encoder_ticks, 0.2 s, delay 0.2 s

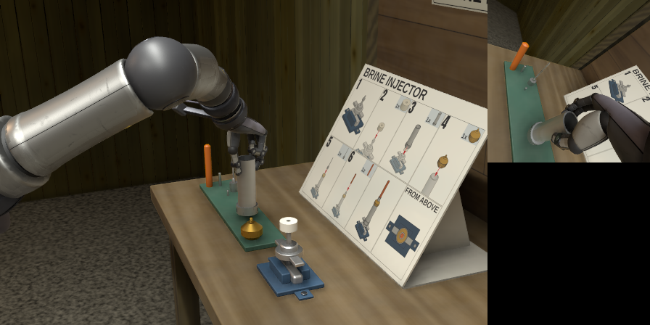R joints 129 39 49 104 -94 -45 55, 556 -90 112, -1 0 -100, 98 20 -1, 28, tips 13 18 104, 20 58 105, 5 58 105, -8 34 48. Torso joints 688. Base. Camera -136 -1048 541, 55 77 -34, 80 -59 -4
3513,2493,2608,3229,973,1533,2671,28,13,18,104,20,58,105,5,58,105,-8,34,48,688,0,0,2048

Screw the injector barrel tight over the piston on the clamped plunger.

3483,2645,2740,3158,1273,1438,2029,13,13,35,100,19,50,103,5,51,103,-8,35,47,688,0,0,2048
